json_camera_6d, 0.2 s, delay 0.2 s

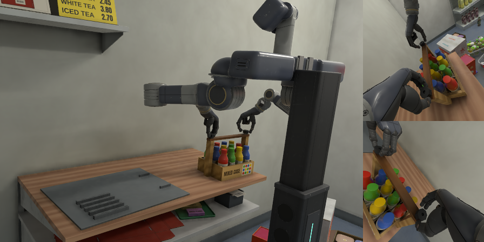R 357 51 1708, -8 98 19, -88 -16 45, 38, tips 15 21 124, 24 73 125, 7 73 125, -9 40 66, -21 39 60. L 148 67 1548, -8 98 19, -58 11 -80, 23, tips 16 -27 124, 24 -65 125, 6 -65 125, -10 -43 56, -22 -42 51. Base. Camera 564, 8 -98 -19
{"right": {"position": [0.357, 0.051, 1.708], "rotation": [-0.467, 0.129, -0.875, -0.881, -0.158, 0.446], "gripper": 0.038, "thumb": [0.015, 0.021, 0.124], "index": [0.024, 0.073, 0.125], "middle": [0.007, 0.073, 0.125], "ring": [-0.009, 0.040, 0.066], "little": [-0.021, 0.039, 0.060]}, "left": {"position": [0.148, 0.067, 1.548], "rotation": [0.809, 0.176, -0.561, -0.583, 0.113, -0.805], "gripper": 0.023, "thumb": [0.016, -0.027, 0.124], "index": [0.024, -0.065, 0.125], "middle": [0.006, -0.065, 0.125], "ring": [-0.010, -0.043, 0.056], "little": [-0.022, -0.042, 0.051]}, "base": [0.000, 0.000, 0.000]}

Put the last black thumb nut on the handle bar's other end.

{"right": {"position": [0.357, 0.051, 1.708], "rotation": [-0.466, 0.130, -0.875, -0.881, -0.158, 0.446], "gripper": 0.038, "thumb": [0.015, 0.020, 0.124], "index": [0.024, 0.073, 0.125], "middle": [0.007, 0.073, 0.125], "ring": [-0.010, 0.040, 0.065], "little": [-0.021, 0.039, 0.059]}, "left": {"position": [0.149, 0.069, 1.547], "rotation": [0.807, 0.174, -0.564, -0.585, 0.112, -0.803], "gripper": 0.030, "thumb": [0.016, -0.023, 0.124], "index": [0.024, -0.070, 0.125], "middle": [0.006, -0.069, 0.125], "ring": [-0.011, -0.043, 0.055], "little": [-0.021, -0.041, 0.052]}, "base": [0.000, 0.000, 0.000]}
